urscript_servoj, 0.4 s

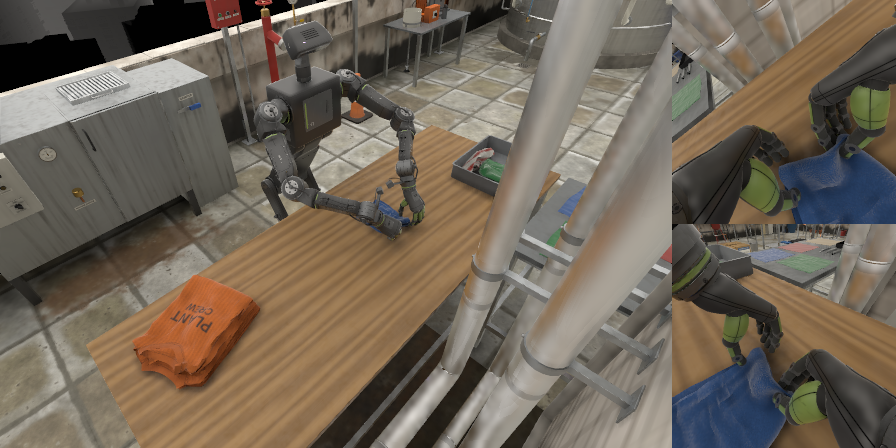R joints 51 19 -51 57 78 -61 3, 566 -56 36, -40 40 -83, 87 46 -20, 3, tips 18 42 122, 19 61 126, 3 58 125, -12 53 122, -28 54 109. L joints 69 16 -87 67 55 -60 56, 584 31 41, -21 -9 -97, -98 8 21, 46, tips 14 -16 124, 21 -77 125, 4 -78 125, -13 -78 122, -28 -80 109. Torso joints 463. Base. Camera 1228 -970 1113, -54 49 -68, 70 71 -4
servoj([0.8929, 0.3326, -0.8917, 0.9948, 1.3553, -1.0672, 0.0590]) # right
rq_move(247) # right
set_thumb([0.018, 0.042, 0.122]) # right
set_index([0.019, 0.061, 0.126]) # right
set_middle([0.003, 0.058, 0.125]) # right
set_ring([-0.012, 0.053, 0.122]) # right
set_little([-0.028, 0.054, 0.109]) # right
servoj([1.2064, 0.2797, -1.5211, 1.1760, 0.9570, -1.0410, 0.9854]) # left
rq_move(133) # left
set_thumb([0.014, -0.016, 0.124]) # left
set_index([0.021, -0.077, 0.125]) # left
set_middle([0.004, -0.078, 0.125]) # left
set_ring([-0.013, -0.078, 0.122]) # left
set_little([-0.028, -0.080, 0.109]) # left
set_torso([0.463])
set_base([0.000, 0.000, 0.0000])

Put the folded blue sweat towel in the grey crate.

servoj([0.8934, 0.3322, -0.8916, 0.9936, 1.3560, -1.0679, 0.0580]) # right
rq_move(255) # right
set_thumb([0.019, 0.065, 0.111]) # right
set_index([0.020, 0.042, 0.119]) # right
set_middle([0.004, 0.051, 0.121]) # right
servoj([1.2004, 0.2662, -1.5195, 1.1500, 0.9659, -1.0369, 0.9710]) # left
rq_move(129) # left
set_thumb([0.015, -0.015, 0.124]) # left
set_index([0.021, -0.078, 0.125]) # left
set_middle([0.004, -0.079, 0.125]) # left
set_ring([-0.013, -0.079, 0.122]) # left
set_little([-0.028, -0.081, 0.109]) # left
